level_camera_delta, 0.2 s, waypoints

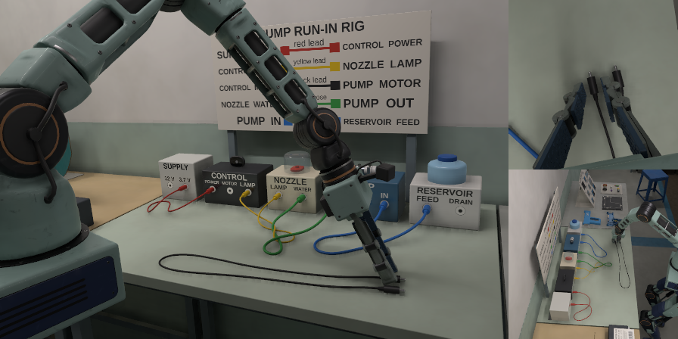R 214 388 748, 40 90 -15, -32 -1 -95, 27. Base. Camera 416, -2 25 97, 100 6 0

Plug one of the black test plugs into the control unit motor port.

R500506500500500500500 B500500500
